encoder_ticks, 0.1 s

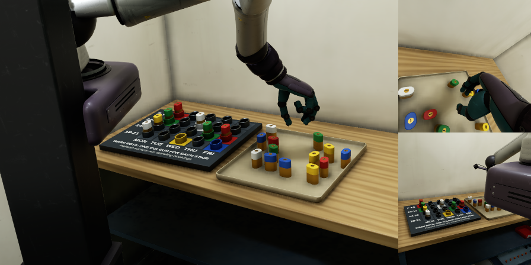R joints 80 79 52 95 53 -54 -73, 447 -399 108, 0 1 -100, 35 -94 -1, 28, tips 15 26 124, 24 68 125, 6 68 125, -10 40 66, -22 39 60. Torso joints 913. Camera -842 -457 629, 90 22 -39, 20 -98 -9
2958,2950,2641,3135,2646,1439,1221,28,15,26,124,24,68,125,6,68,125,-10,40,66,-22,39,60,913

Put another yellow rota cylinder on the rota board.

3019,2938,2606,3082,2649,1612,1063,27,14,26,124,24,68,125,6,67,125,-10,40,66,-22,39,60,913
